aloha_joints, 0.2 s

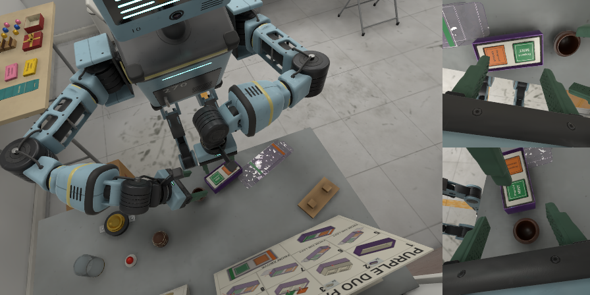R joints 122 49 -96 103 -52 61 -63, 478 -111 99, -20 66 -72, 96 28 -1, 76. L joints 127 11 -88 96 -85 92 81, 460 -23 115, 1 -1 -100, -7 -100 1, 70. Torso joints 343. Camera 807 -90 785, -51 13 -85, 38 92 -9
[2.218, 0.183, -1.538, 1.676, -1.477, 1.600, 1.422, 0.63, 2.137, 0.847, -1.667, 1.802, -0.907, 1.064, -1.100, 0.69, 0.343]

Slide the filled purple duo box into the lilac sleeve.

[2.235, 0.274, -1.504, 1.726, -1.453, 1.639, 1.132, 0.73, 2.095, 0.818, -1.694, 1.805, -0.942, 1.006, -1.111, 0.69, 0.341]
